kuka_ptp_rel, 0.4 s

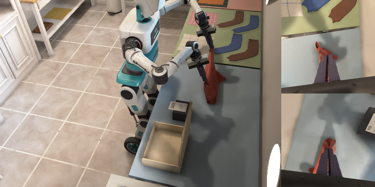R joints 91 41 -85 111 -108 87 146, 515 -153 214, 37 1 -93, -90 -24 -36, 4. L joints 100 50 -95 115 -103 81 -23, 507 208 216, 37 1 -93, 93 2 37, 4. Torso joints 376. Base. Camera 642 -1583 1452, -27 67 -69, 95 32 -7

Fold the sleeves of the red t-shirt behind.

R: PTP_REL {A1 -3.89, A2 2.37, A3 -1.48, A4 6.98, A5 -0.62, A6 0.16, A7 4.54}
R: GRIP(5.9)
L: PTP_REL {A1 -3.50, A2 2.53, A3 -1.62, A4 6.76, A5 -1.14, A6 -0.01, A7 4.33}
L: GRIP(5.2)
